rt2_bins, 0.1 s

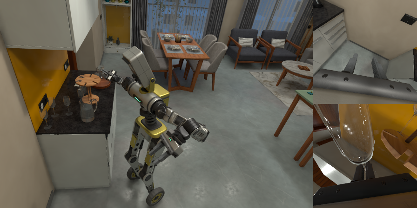R 21 -781 293, 58 -71 41, 79 35 -50, 7. L 396 551 527, 74 -20 -64, -26 -97 0, 42. Base. Camera 794 985 1211, -54 -62 -57, -79 61 9

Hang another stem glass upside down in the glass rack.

0 129 120 120 138 119 133 254 128 128 128 128 128 128 157 128 128 128
